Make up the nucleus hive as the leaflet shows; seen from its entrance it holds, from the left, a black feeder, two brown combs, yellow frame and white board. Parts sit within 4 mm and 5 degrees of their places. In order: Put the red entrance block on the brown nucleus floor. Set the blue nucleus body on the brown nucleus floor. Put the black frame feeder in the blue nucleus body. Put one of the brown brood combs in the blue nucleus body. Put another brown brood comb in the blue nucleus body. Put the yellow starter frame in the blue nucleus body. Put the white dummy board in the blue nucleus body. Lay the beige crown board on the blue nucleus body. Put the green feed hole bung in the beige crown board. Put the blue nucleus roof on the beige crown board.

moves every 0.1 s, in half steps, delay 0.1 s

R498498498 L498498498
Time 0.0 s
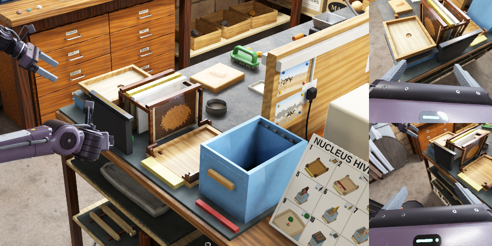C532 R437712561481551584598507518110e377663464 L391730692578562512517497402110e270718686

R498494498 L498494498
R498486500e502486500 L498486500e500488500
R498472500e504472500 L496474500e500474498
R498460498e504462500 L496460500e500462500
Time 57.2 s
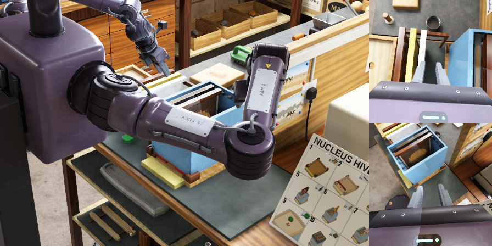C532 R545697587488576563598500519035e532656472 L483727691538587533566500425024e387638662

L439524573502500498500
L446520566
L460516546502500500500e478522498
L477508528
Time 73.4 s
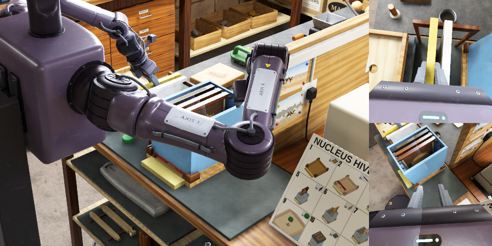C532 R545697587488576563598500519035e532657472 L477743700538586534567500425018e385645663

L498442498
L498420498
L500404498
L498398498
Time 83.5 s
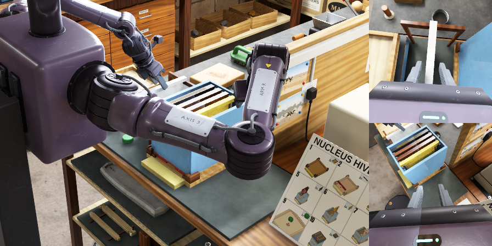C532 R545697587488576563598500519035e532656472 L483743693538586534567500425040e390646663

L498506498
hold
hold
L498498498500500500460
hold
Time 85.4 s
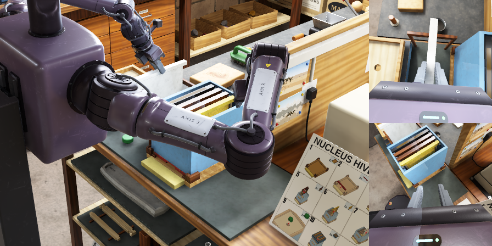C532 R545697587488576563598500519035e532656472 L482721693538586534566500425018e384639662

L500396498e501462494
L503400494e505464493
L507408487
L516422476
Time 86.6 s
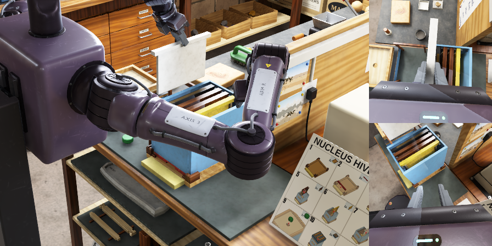C532 R545697587488576563598500519035e532656472 L505689665538586534567500425018e407621656

L560498420
L560498418
L560498420
L558498422e579482446
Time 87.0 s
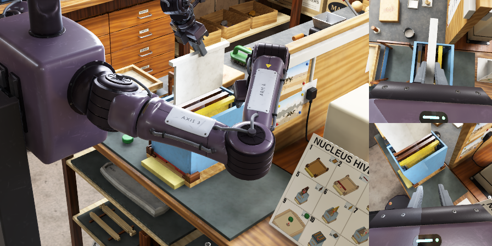C532 R545697587488576563598500519035e532656472 L521689645538586534567500425018e425620649

L551498428e568474441
L537496448e550486455
L521496470
L505498487
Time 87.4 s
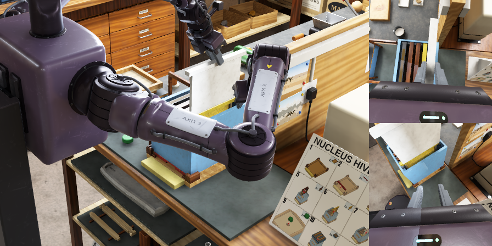C532 R546697586488576564598500519035e532657472 L530689634538586535567501425018e435616639

L496498498
hold
hold
hold
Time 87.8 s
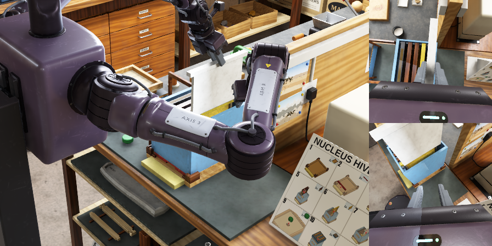C532 R545697587488576563598500519035e533657472 L529689635538586534567500425018e435616639

hold
L498496498
L496496498
hold
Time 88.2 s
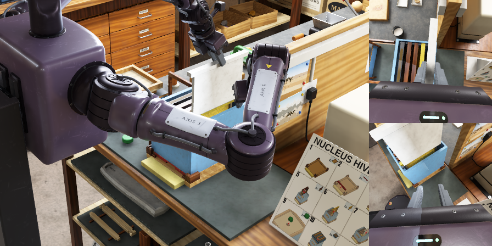C532 R546697587488576563598500519035e532657472 L530689634538586534566500425018e436616639

hold
L496498500
hold
L496504498
L494514501
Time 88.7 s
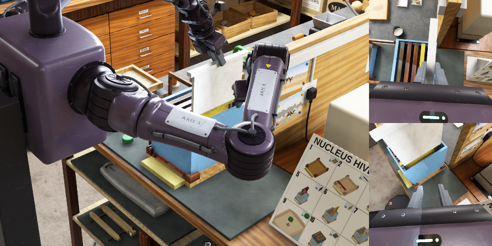C532 R545697587488576563598500519035e532657472 L530689634538586534566500425018e436616639

L494532503
L494550505
L492564505
L492572503
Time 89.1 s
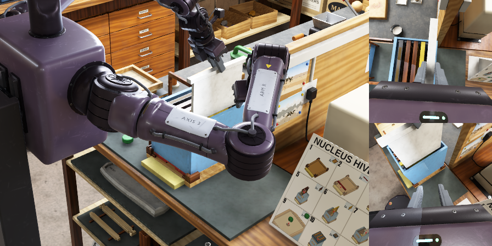C532 R545697587488576563598500519035e533657472 L529700635538586534566500425018e437621641

L494576501
L496578500
L496574500e518536498
L494570501
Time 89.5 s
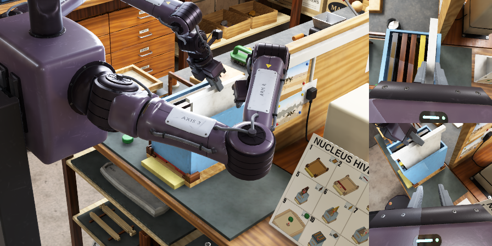C532 R545697587488576563598500519035e532656472 L529715635538586534567501425018e440630641

L494554501
L494536501
L496518498
hold
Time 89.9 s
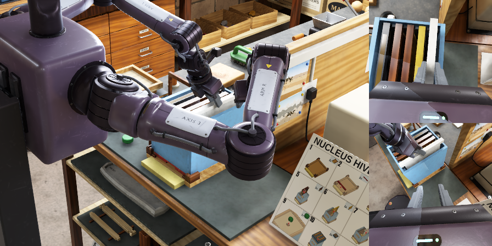C532 R546697587488576563598500519035e532656472 L529726635538586534566500425018e442634642

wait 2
L496498500
hold
L494498505
hold
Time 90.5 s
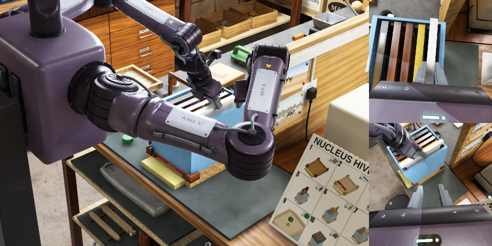C532 R546697587488576563598500519035e532656472 L529727636538586534566500425018e442635642

L496498500
hold
hold
L496500498
L496502498500498498500
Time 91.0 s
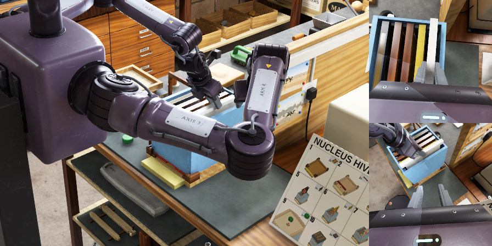C532 R545697587488576563598500519035e532656472 L529727636538586534566500425018e442635642

L496506498
L496508498
L496510498
L498512498
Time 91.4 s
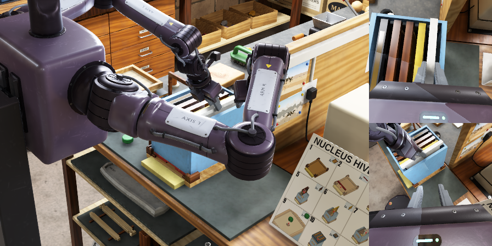C532 R545697587488576563598500519035e532656472 L529729635538586535567500426018e442636642

L498512500
L496510500
L496506500
L496502500
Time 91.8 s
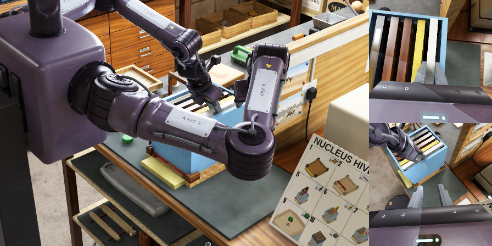C532 R546697587488576563598500519035e532656472 L529732635538586535567500426018e443638641

hold
hold
L496500500498500500510
L496500500498500500504
L494496501
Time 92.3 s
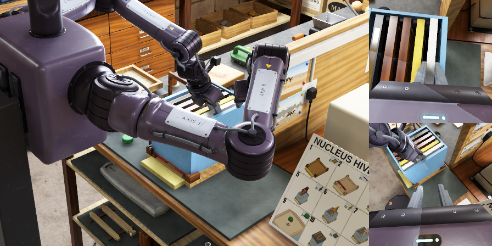C532 R545697587488576563598500519035e532656472 L529732635539586534567499425018e442638642

L494492501
L498484498
L496476498500500500500
L487470507500500500518
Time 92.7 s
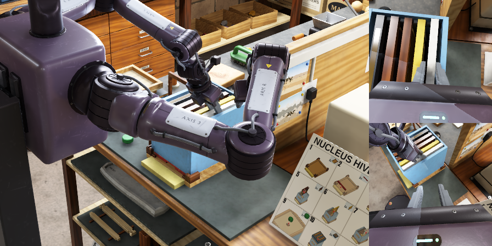C532 R546697587488576563598500519035e532656472 L529731636538586534567500426022e442637642

L470474525
L453480547
L436486567e436482543
L428490580e426482544
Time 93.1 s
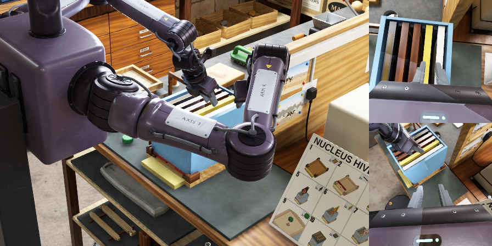C532 R545697586488576564598500519035e533657472 L522726642538586534567500426031e432633649

L426490580500502500500e420488542
L425490576e417492537
L425490576e417496531
L427494576e416504527
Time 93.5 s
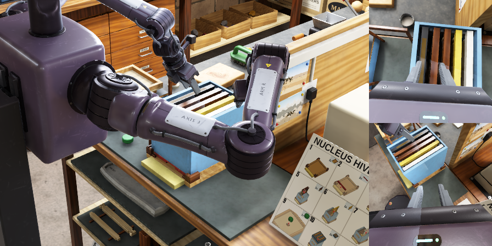C532 R545697587488576563598500519035e532657472 L504723662539586534566500425040e413630657

L429502576e416518525
L431514573500502500500e420530520
L431524573e425532514
L433530571e431540509
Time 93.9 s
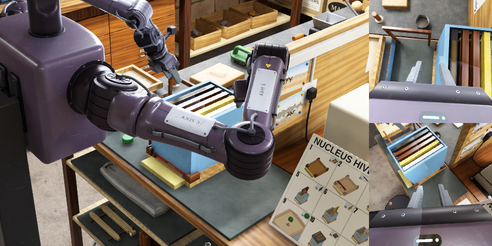C532 R545697587488576563598500519035e532656472 L491725677539586533565500424040e394635662

L435538569
L435544569
L436546567e454536499
L436550567e457540496
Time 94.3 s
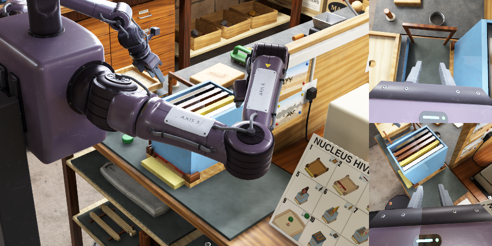C532 R545697587488576563598500519035e532656472 L477734693539586533565500424040e381643662

L434550567502502498500e470530499
Re503506508 L438546565e476524496
Re503504508 L440542562e483526496
L449536551500500500500e496520498
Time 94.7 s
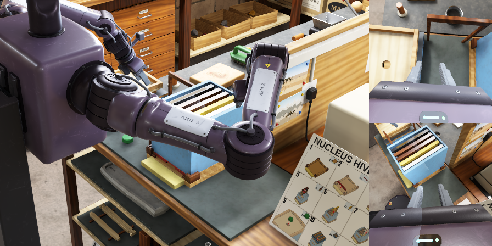C532 R545697587488576563598500519035e533657472 L464745708540585533565500424040e373649661

L465526534e504516500
L482512516
L492502505
hold
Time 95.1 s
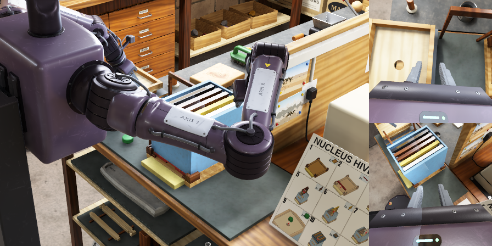C532 R545697587488576563598500519035e533657472 L457751715540586533565500424040e372651661

hold
hold
hold
hold
L502498496
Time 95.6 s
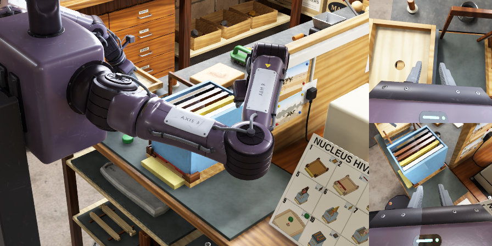C532 R545697587488576563598500519035e533657472 L457751715540586533565500424040e372651661

L501498494
hold
hold
L498506498
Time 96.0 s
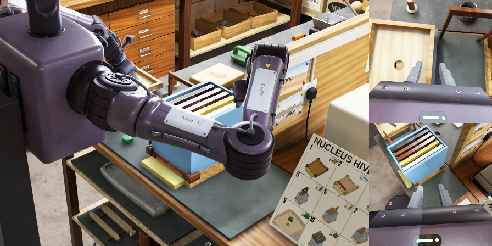C532 R545697587488576563598500519035e533657472 L458751714540586533565500424040e372651661

L500518498
L500530498500502500500
L500534500
L498532498
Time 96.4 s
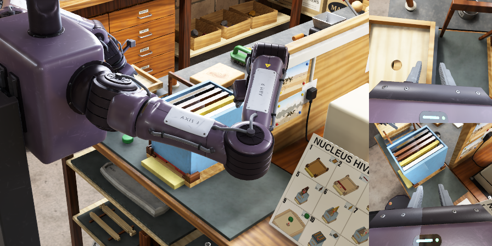C532 R545697587488576563598500519035e533657472 L458757714540586533564500423040e375653661

L500528496500500500500
L498520498
L500510498
L498504496
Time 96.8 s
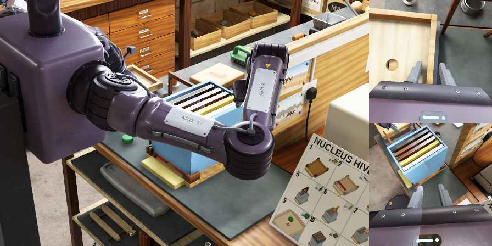C532 R545697587488576563598500519035e532657472 L458762714540586533564500423040e377655662

hold
L498498498
L500498498500500500460
hold
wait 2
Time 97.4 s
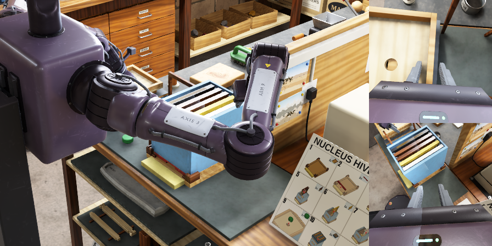C532 R545697587488576563598500519035e532657472 L458762714540586533564500423035e378656662

hold
hold
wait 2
L498494498
L498482498
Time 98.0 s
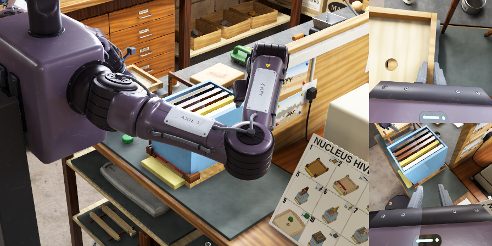C532 R545697587488576563598500519035e532657472 L458762714540586533564500423014e377656662

L500466498
L500440498
L498418496
L498404496
